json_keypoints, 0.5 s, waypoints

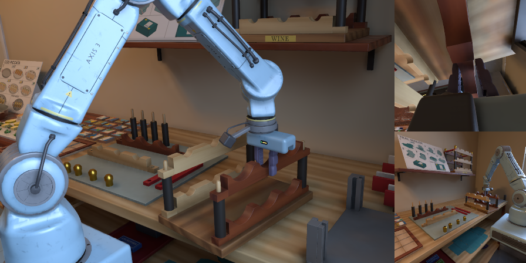R 465 -251 140, 0 0 -100, -16 -99 0, 26. Camera -258 -655 492, 74 60 -30, 61 -79 -6
{"arm": {"points": [464.7, -251.3, 260.4, 468.9, -228.6, 140.4, 461.6, -273.7, 140.4]}}

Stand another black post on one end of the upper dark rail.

{"arm": {"points": [466.2, -246.7, 282.9, 471.3, -221.7, 162.9, 461.0, -272.0, 163.0]}}
